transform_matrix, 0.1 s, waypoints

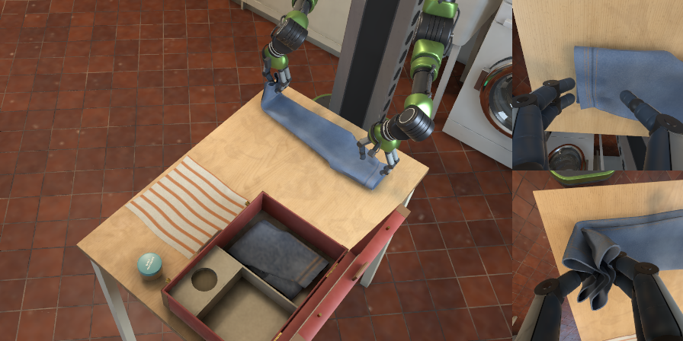R 496 -89 80, 1 16 -99, 6 98 16, 0, tips 0 -8 143, 12 8 145, -12 8 145. L 574 321 65, 0 -1 -100, -6 -100 1, 59, tips 0 39 145, 12 -37 146, -12 -38 146. Base. Camera 1653 581 1323, -52 -33 -79, -58 81 5
right matrix: -0.998 0.064 0.011 0.496 0.065 0.984 0.164 -0.089 -0.001 0.164 -0.986 0.080; gripper: 0.000; thumb: 0.000 -0.008 0.143; index: 0.012 0.008 0.145; middle: -0.012 0.008 0.145
left matrix: 0.998 -0.064 0.001 0.574 -0.064 -0.998 -0.007 0.321 0.001 0.007 -1.000 0.065; gripper: 0.059; thumb: 0.000 0.039 0.145; index: 0.012 -0.037 0.146; middle: -0.012 -0.038 0.146
base: 0.000 0.000 0.000

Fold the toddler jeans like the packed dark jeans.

right matrix: -0.999 0.041 -0.015 0.500 0.042 0.990 -0.133 -0.043 0.009 -0.134 -0.991 0.066; thumb: 0.000 -0.001 0.140; index: 0.012 0.002 0.143; middle: -0.012 0.001 0.142
left matrix: 0.998 -0.064 0.001 0.575 -0.064 -0.998 -0.006 0.321 0.001 0.006 -1.000 0.065; gripper: 0.058; thumb: 0.000 0.038 0.145; index: 0.012 -0.038 0.146
